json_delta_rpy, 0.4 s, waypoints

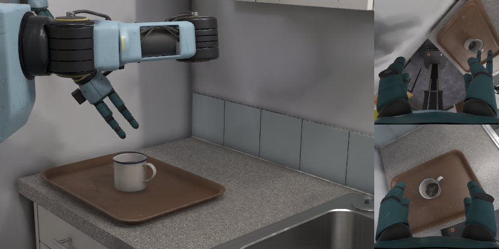R 400 -260 203, 35 -49 -80, -90 -40 -15, 112, tips 19 -66 131, 19 66 131, -19 66 131, -19 -66 131. L 474 -31 367, 0 0 -100, 0 -100 0, 112, tips 19 66 131, 19 -66 131, -19 -66 131, -19 66 131. Camera -991 -522 568, 96 7 -26, 8 -100 1

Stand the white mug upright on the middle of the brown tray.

{"done": true}
